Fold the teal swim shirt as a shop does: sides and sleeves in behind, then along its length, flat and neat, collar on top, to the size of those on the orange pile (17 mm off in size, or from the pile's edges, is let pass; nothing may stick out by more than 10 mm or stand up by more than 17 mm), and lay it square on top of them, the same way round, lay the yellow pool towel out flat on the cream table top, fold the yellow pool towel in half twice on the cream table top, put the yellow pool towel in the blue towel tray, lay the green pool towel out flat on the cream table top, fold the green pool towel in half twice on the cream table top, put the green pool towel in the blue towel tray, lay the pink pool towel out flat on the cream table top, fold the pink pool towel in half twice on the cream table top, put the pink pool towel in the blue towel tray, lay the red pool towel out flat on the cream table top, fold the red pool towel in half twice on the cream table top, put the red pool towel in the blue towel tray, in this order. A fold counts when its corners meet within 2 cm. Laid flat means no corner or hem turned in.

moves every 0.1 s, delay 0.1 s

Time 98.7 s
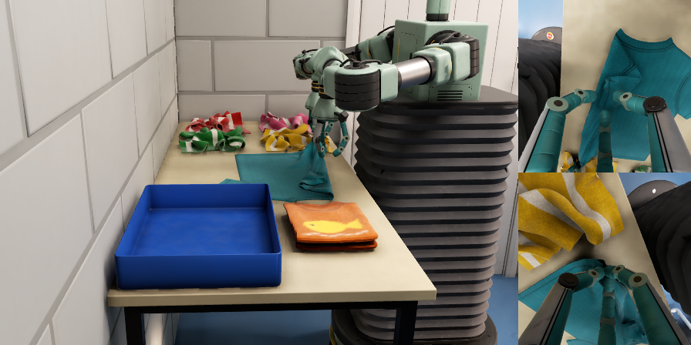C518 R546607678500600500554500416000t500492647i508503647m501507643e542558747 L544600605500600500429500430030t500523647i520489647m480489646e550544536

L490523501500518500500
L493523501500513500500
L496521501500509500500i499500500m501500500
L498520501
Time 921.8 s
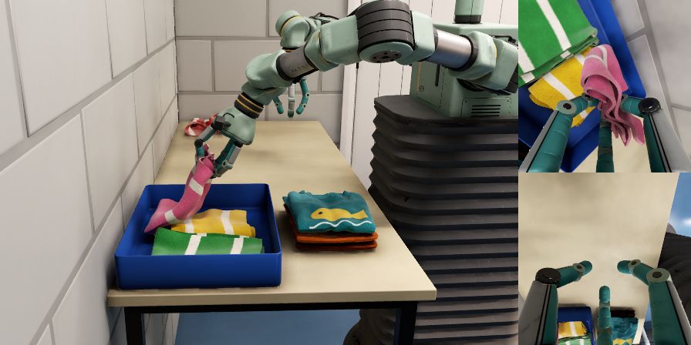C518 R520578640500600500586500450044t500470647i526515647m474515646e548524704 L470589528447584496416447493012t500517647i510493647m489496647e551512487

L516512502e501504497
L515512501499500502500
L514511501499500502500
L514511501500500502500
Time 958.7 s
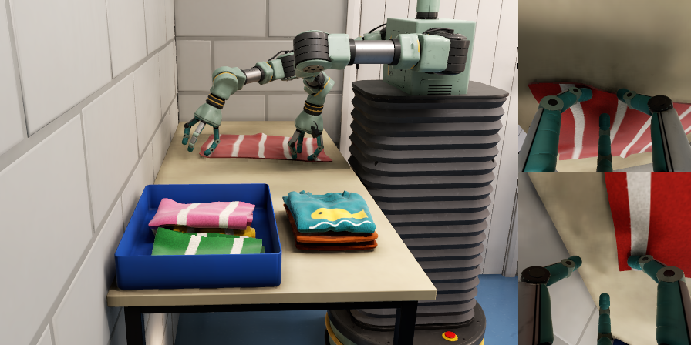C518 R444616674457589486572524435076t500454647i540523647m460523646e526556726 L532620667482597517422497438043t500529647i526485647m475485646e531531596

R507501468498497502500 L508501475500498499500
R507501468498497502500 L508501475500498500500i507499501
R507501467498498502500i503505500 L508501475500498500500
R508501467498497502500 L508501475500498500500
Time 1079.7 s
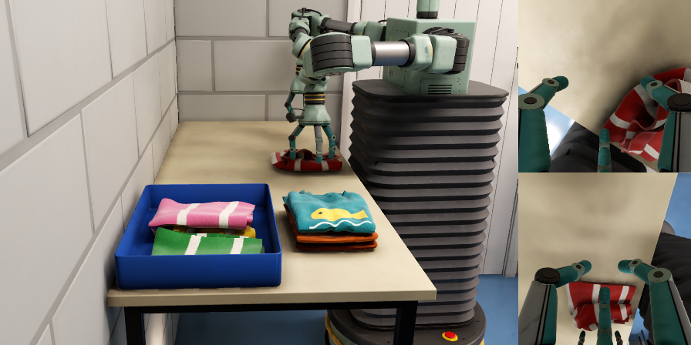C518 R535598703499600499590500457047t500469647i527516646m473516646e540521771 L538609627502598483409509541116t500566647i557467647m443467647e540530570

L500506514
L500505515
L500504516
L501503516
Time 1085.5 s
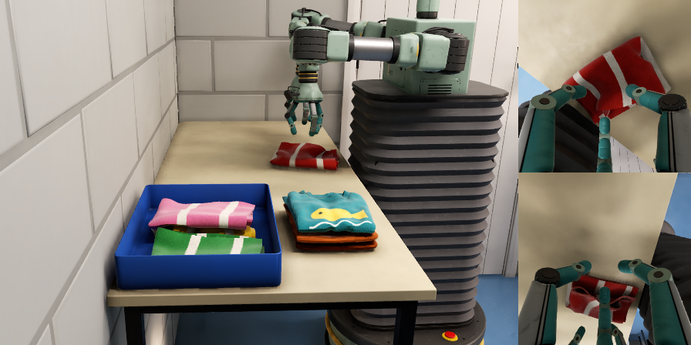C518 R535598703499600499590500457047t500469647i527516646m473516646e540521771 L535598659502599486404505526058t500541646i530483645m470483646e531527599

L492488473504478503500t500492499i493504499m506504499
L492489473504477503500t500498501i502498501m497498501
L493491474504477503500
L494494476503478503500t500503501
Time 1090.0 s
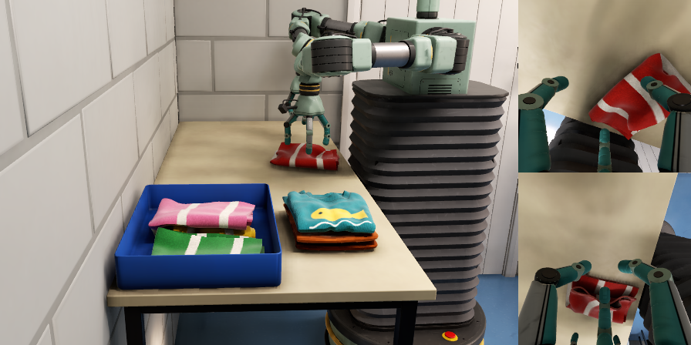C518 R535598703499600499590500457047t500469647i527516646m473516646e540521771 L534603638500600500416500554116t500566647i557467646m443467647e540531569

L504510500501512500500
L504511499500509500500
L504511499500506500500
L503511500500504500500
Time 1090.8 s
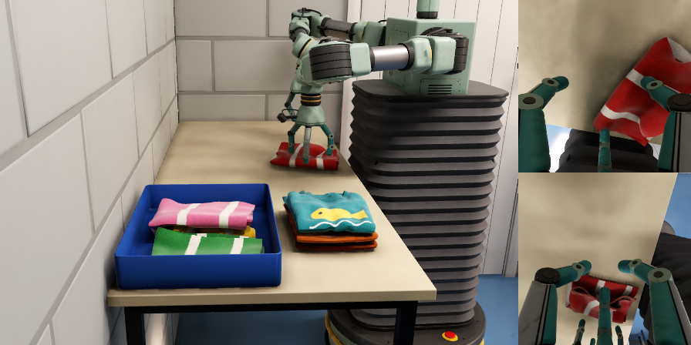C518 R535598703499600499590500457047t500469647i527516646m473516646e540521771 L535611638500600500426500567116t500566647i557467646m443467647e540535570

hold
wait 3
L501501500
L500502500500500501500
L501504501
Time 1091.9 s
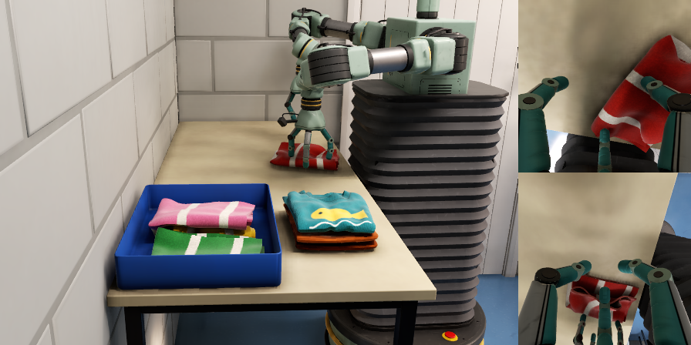C518 R535598703499600499590500457047t500469647i527516646m473516646e540521771 L535614639500600500426500567116t500566647i557467646m443467647e539537571

L502503506
L502502506
L503501505
L503500505
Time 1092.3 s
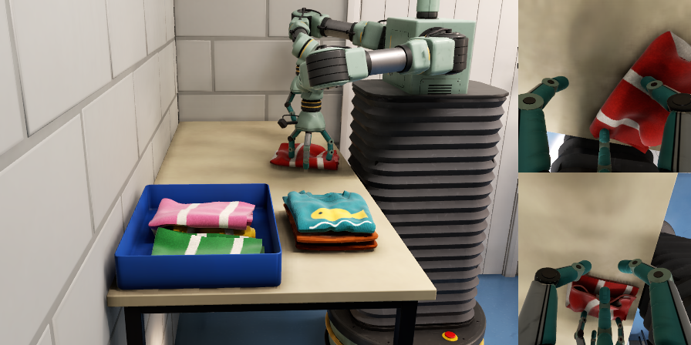C518 R535598703499600499590500457047t500469647i527516646m473516646e540521771 L535616641500600500426500567116t500566647i557467646m443467646e538539573

L502499505m499500500
L502499504
hold
hold
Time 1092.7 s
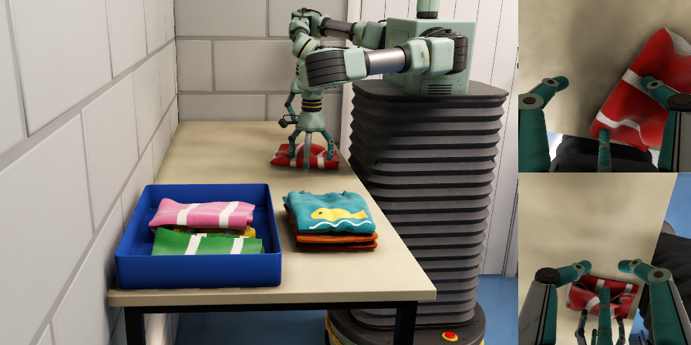C518 R535598703499600499590500457047t500469647i527516646m473516646e540521771 L536616643500600500426500567115t500566647i557467646m443467646e538539575

hold
Lm498500500
hold
hold
L501500500
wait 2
L500499500
L498499500 B498500500
L495499499 B495500500
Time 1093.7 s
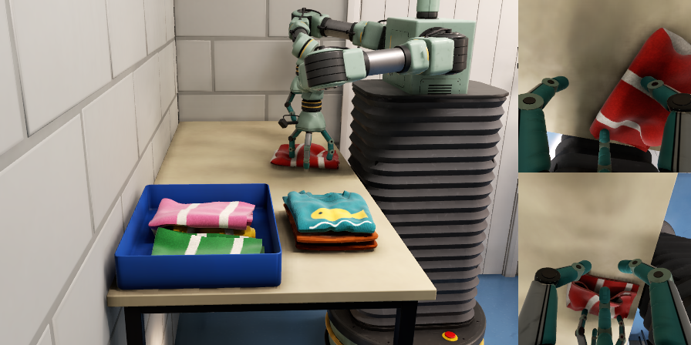C518 R535598703499600499590500457047t500469647i527516646m473516646e540521771 L536616643500600500426500567116t500566647i557467646m443467647e538539575

L493499499 B492500500
L490499499m499501500 B489500500
L487499498 B487500500
L484499498m500501500 B486500500
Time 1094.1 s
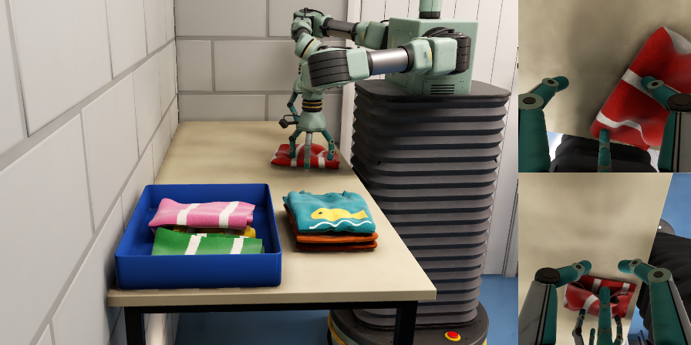C518 R538598703500600499590500457047t500469647i527516646m473516646e543521771 L536616643500600500426500567116t500566647i557467646m442467647e541539575

L482499498 B486500500
L481499498 B485500500
L480499498 B485500500
R501499499 L482499498 B485500500
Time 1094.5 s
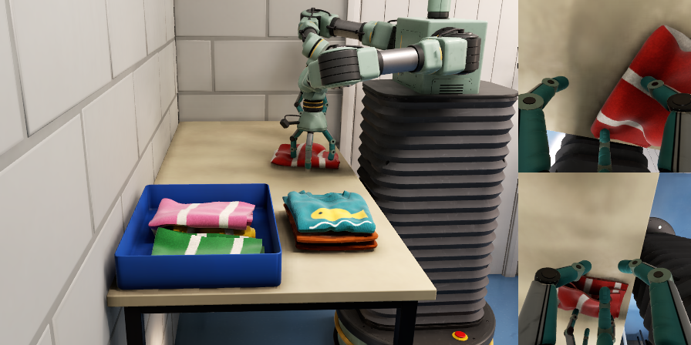C518 R544598704499600499590500457047t500469647i527516646m473516646e549521772 L537616643500600500426500567116t500566647i557467646m443467647e547538576

L483499499 B486500500
L484499499 B488500500
L486499499 B490500500
L488500499 B492500500
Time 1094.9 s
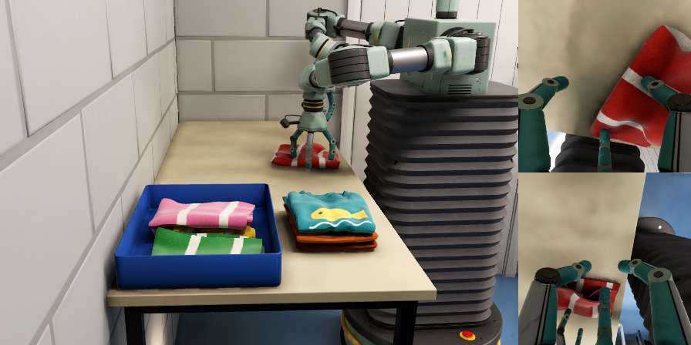C518 R550598704499600499590500457047t500469647i527516646m473516646e555521772 L537616643500600500426500567116t500566647i557467646m443467647e552538577

L492500499m500500501 B495500500
L496499499
hold
hold
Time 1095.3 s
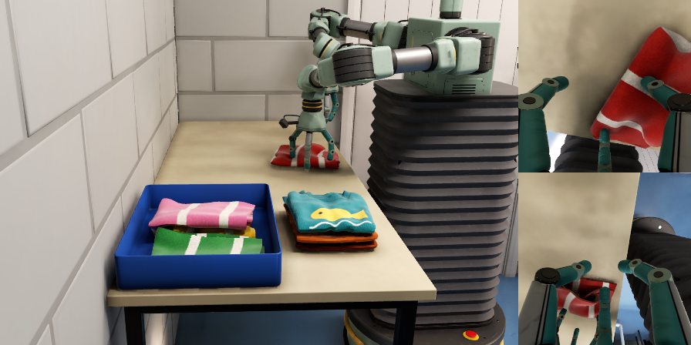C518 R553598704499600499590500457047t500469647i527516646m473516646e557521772 L536616643500600500426500567116t500566647i557467646m442467647e554538578

hold
Lm501500499
hold
hold
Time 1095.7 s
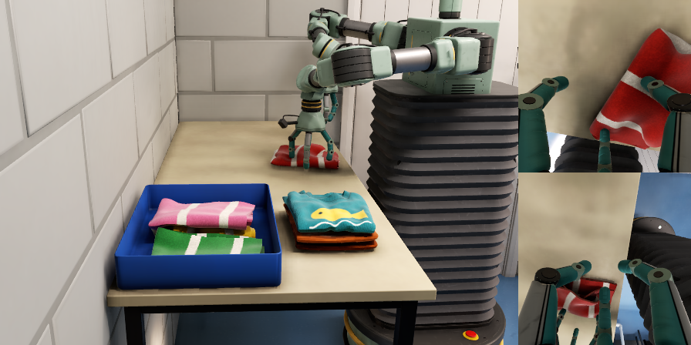C518 R552598704500600499590500457047t500469647i527516646m473516646e557521772 L536616643500600500426500567116t500566647i557467646m442467647e554538578

hold
R501501497498500500500t500502500i499499500m501499500
R502503495495501500500t500504499i496498499m504498499
R503506493492502500500t500514495i483490493m517490493
R504508491490502500500t500504499i496498499m504498499
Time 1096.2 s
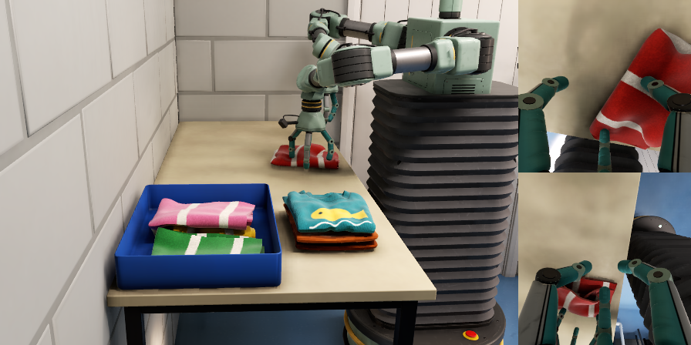C518 R552599704500600497590499457044t500471647i526515646m474515646e558522773 L536616643500600500426500567116t500566647i557467646m443467646e554538578

R505510489488502500500t500512496i486492494m514492494
R505511487486503500500t500493503i507504504m493504504
R505513486484503500500i507504503
R506514486483504500500
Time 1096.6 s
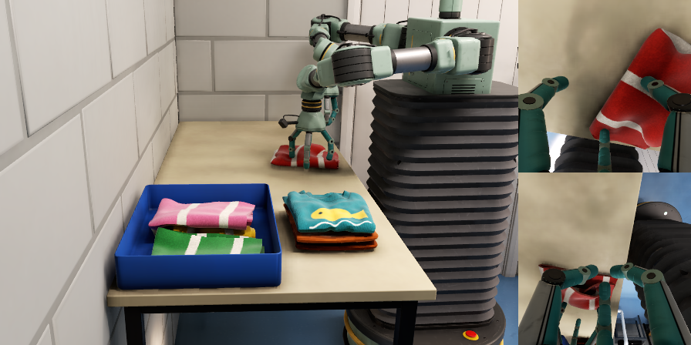C518 R553602700499599485589494455020t500481644i515508642m485509642e560528777 L536616643500600500426500567116t500566647i557467646m443467646e554538578

R506514485482504500500 Lm500500501
R506514485482504499500
R507514485480504499500
R507515486479505499500
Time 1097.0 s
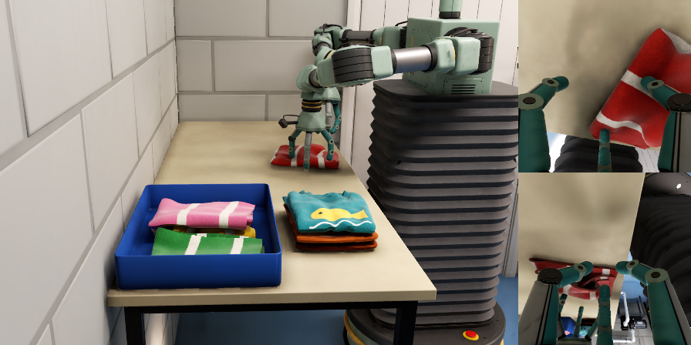C518 R555607695499594467587485454039t500472647i524514646m476514647e565537783 L536616643500600500426500567116t500566647i557467646m442467647e554538578

R508514487478505499500 Lm501500500
R508513488478505499500
R507512488480505499500e522522514
R506511487484504499500
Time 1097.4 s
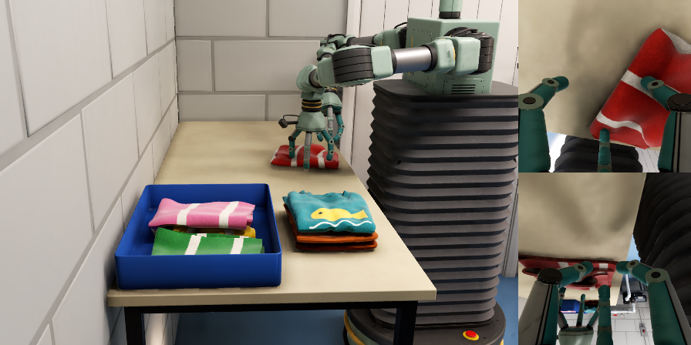C518 R557611690498584446585473454040t500472647i524514646m476514647e573546789 L536616643500600500426500567116t500566647i557467646m443467647e554538578

R505510486489503499500
R504509484493502499500
R502508482 Lm500500499
R500507481498500500500
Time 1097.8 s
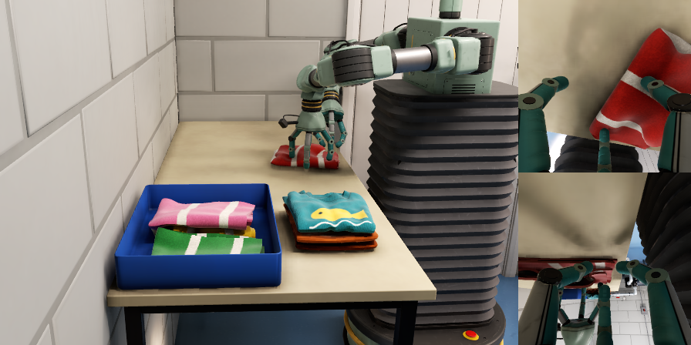C518 R558615686497576435583465456040t500472647i524514646m476514647e576552790 L536616643500600500426500567116t500566647i557467646m443467647e554538578

R499504485
hold
hold
hold
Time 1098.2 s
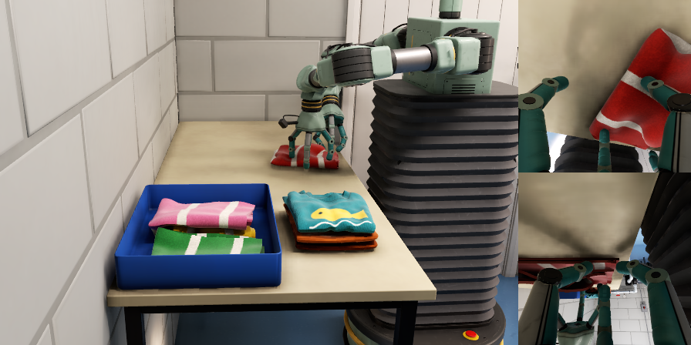C518 R558617681497574433583464456040t500472647i524514646m476514647e574555787 L536616643500600500426500567116t500566647i557467646m443467646e554538578

hold
Lm500500501
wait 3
R501499497
R501500495
R500500492
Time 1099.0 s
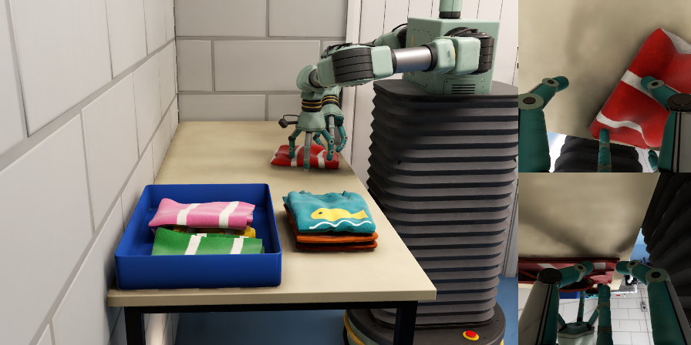C518 R557617681497574433583464456040t500472647i524514646m476514647e574556787 L536616643500600500426500567116t500566647i557467646m443467647e554538578

R499500490
R499499488 Lm501501500
R499499486
R499499485
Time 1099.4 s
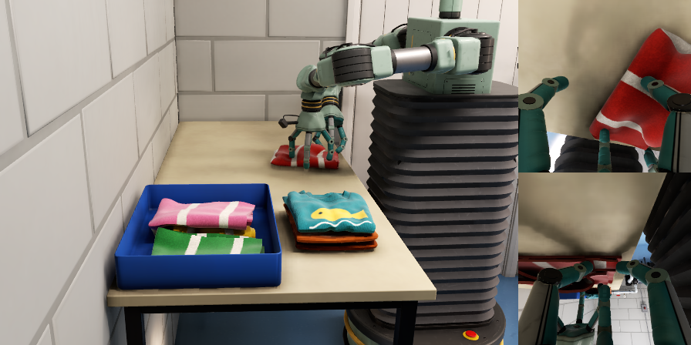C518 R557617678497574433583464456040t500472647i524514646m476514647e572557785 L536616643500600500426500567116t500566647i557467646m443467647e554538578

R499499485
R499499487
R499499489
R499499491
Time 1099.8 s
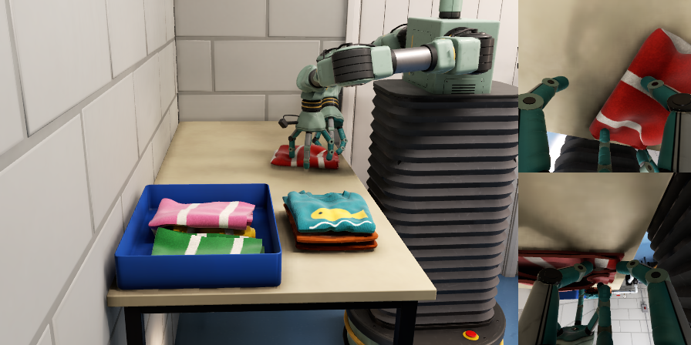C518 R556617674497574433583464456040t500472647i524514646m476514647e569559781 L536616643500600500426500567116t500566647i557467646m443467647e554538578

R499499493
R500499495
Lm500499500
hold
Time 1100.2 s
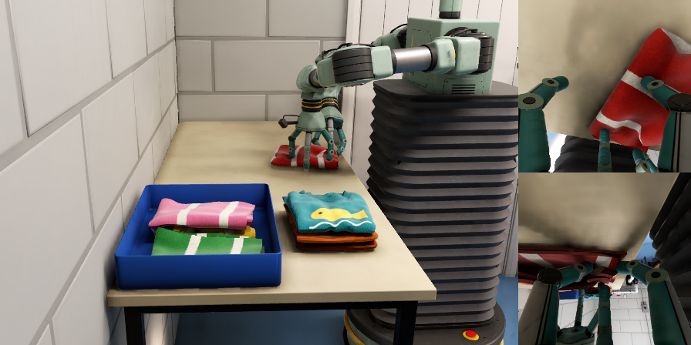C518 R556617672497574433583464456040t500472647i524514646m476514647e567560779 L536616643500600500426500567116t500566647i557467646m443467647e554538578

hold
Rt500505500i497498501m504498500 Lm500500499
Ri496498500m504497500
Rt500506500m504497500
Rt500506500i495497500m505497500
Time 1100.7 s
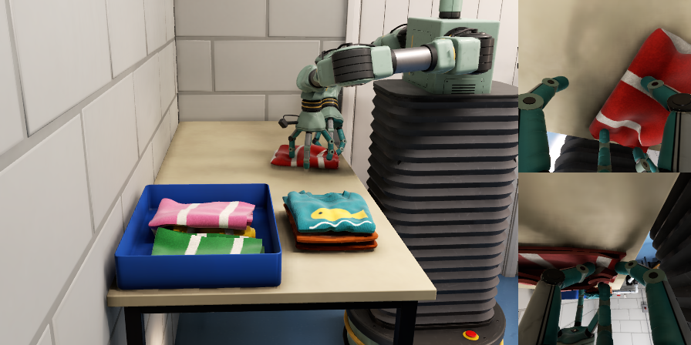C518 R556617672497574433583464456033t500476647i522512647m479512647e567560779 L536616643500600500426500567116t500566647i557467646m443467646e554538578

Rt500506500m505497500 Lm500500501
Rt500506500i496498500
Rt500506500i495497500m505497500
Rt500506500i495497500m505497500
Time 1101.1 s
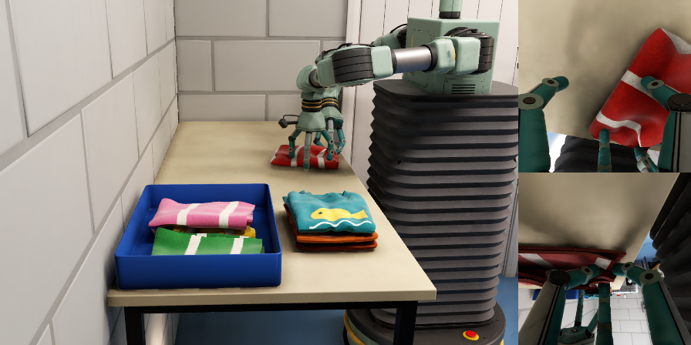C518 R556617672497574433583464456022t500483647i518510647m484509647e567560779 L536616643500600500426500567116t500566647i557467646m443467647e554538578

Rt500506500i495497500m505497500
Rt500506500i495497500m505497500
Rt500506500i495497500m505497500
Rt500507499i494497499m506497499
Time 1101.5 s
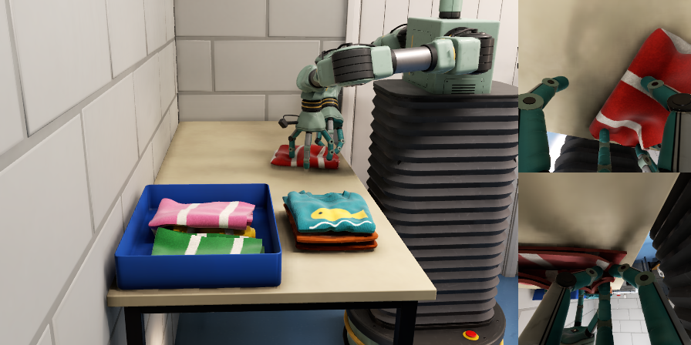C518 R556617672497574433583464456011t500488648i513508648m488507648e567560779 L536616643500600500426500567116t500566647i557467646m443467647e554538578

Rt500508499i493496499m507496499
Rt500504498i493496498m503498498
Rt500505498i496497498m504497498
Rt500510495i490494494m510493494
Rt500515493i485491491m516490491
Rt500517492i482489489m519488489
Lm500501499
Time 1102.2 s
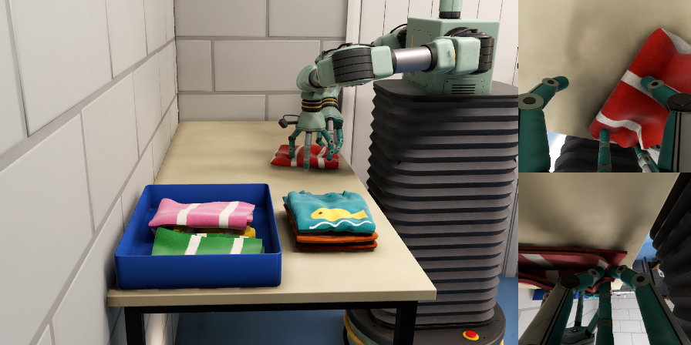C518 R556617672497574433583464456006t500491649i510507648m490507648e567560779 L536616643500600500426500567116t500566647i557467646m443467646e554538578

Rt500516492
hold
R501498499 Lm499500500
hold
Lm500499501
hold
Re497496499
hold
R502498500
hold
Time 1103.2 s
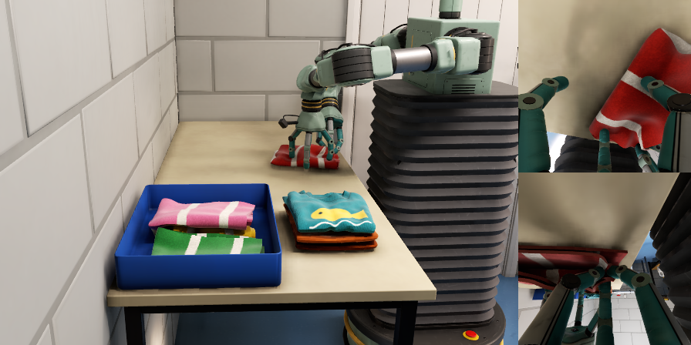C518 R555617672497574433583464456006t500491649i510507648m490507648e567559779 L536616643500600500426500567116t500566647i557467646m443467647e554538578

hold
R501498499
Lm500501500
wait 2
R502499500 L501499500
R502499501 L502499501
R503499503 L502499503
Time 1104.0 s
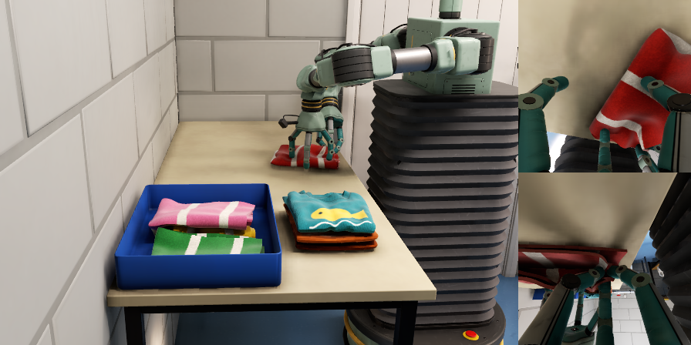C518 R556617672497574433583464456006t500491649i510507648m490507648e567559779 L536616643500600500426500567116t500566647i557467646m443467647e554538578

R504498504 L502499504m501500500
R505498505 L502499505
R506498506 L502499505
R506499506 L502499505
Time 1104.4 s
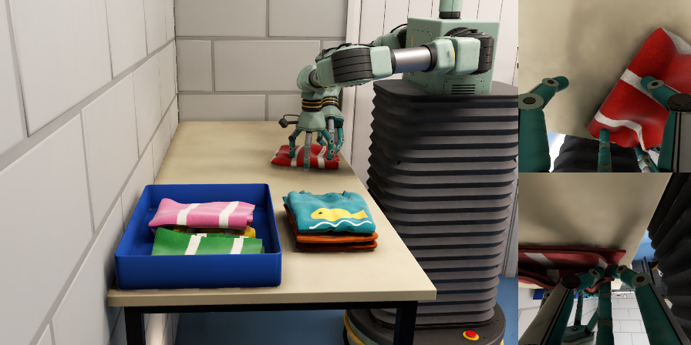C518 R556616673497574433583464456006t500491649i510507648m490507648e568558780 L536616644500600500426500567116t500566647i557467646m443467647e554538579

R506499506 L502498505
R505499505 L502498505m499500500
R504498505 L502499505
R504498504 L502499504
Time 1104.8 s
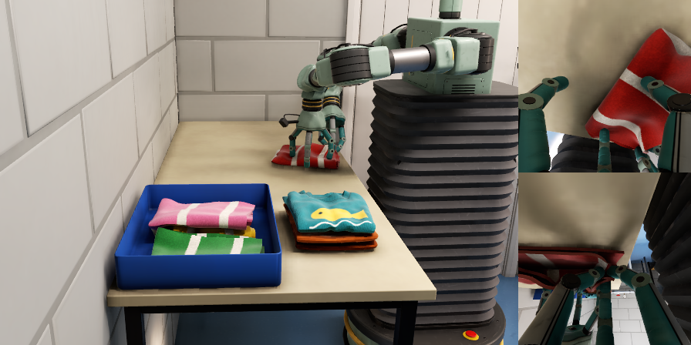C518 R558616675497574433583464456006t500491649i510507648m490507648e569558782 L536616646500600500426500567116t500566647i557467646m443467647e553538580

R504499503 L502499503
hold
hold
L501499500
